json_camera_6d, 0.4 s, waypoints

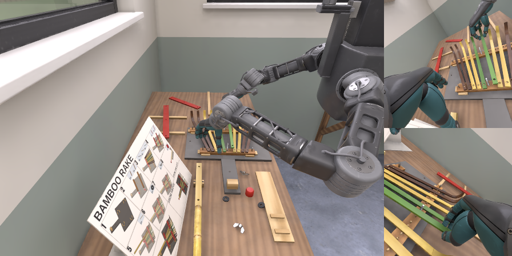R 190 -72 1209, 0 83 56, -100 -3 3, 8, tips 14 35 124, 23 59 125, 6 58 125, -10 43 56. L 74 56 899, 0 84 54, 47 47 -74, 96, tips 15 12 123, 21 -106 124, 4 -106 125, -13 -107 122. Base. Camera 650, 0 -84 -54
{"right": {"position": [0.190, -0.072, 1.209], "rotation": [-0.043, 0.559, -0.828, -0.999, -0.027, 0.034], "gripper": 0.008, "thumb": [0.014, 0.035, 0.124], "index": [0.023, 0.059, 0.125], "middle": [0.006, 0.058, 0.125], "ring": [-0.010, 0.043, 0.056]}, "left": {"position": [0.074, 0.056, 0.899], "rotation": [0.882, -0.253, 0.398, 0.472, 0.472, -0.745], "gripper": 0.096, "thumb": [0.015, 0.012, 0.123], "index": [0.021, -0.106, 0.124], "middle": [0.004, -0.106, 0.125], "ring": [-0.013, -0.107, 0.122]}, "base": [0.000, 0.000, 0.000]}

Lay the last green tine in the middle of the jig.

{"right": {"position": [0.192, -0.066, 1.214], "rotation": [-0.061, 0.559, -0.827, -0.998, -0.037, 0.048], "gripper": 0.000, "thumb": [0.015, 0.050, 0.119], "index": [0.022, 0.051, 0.122], "middle": [0.006, 0.051, 0.122], "ring": [-0.010, 0.043, 0.056]}, "left": {"position": [0.074, 0.056, 0.899], "rotation": [0.882, -0.253, 0.398, 0.472, 0.472, -0.745], "gripper": 0.096, "thumb": [0.015, 0.012, 0.123], "index": [0.021, -0.106, 0.124], "middle": [0.004, -0.106, 0.125], "ring": [-0.013, -0.107, 0.122]}, "base": [0.000, 0.000, 0.000]}
